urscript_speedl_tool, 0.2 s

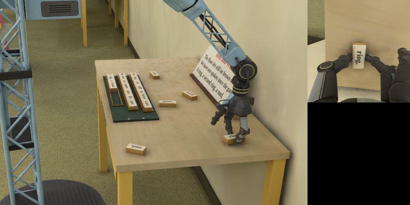R 331 721 1453, -1 100 4, -37 -4 93, 31, tips 0 -28 176, 30 113 166, 0 26 178, -30 111 168. Base. Camera 754, 1 38 93, 100 -2 0

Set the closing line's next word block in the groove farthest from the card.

speedl(in_tool([0.013, 0.035, -0.059, 0.00, -0.01, 0.09]), a=5)
rq_move(228)
set_thumb([0.000, 0.000, 0.000])
set_index([0.000, -0.023, 0.012])
set_middle([0.000, 0.000, 0.000])
set_ring([0.000, -0.034, 0.022])
set_base([0.000, 0.000, 0.00])
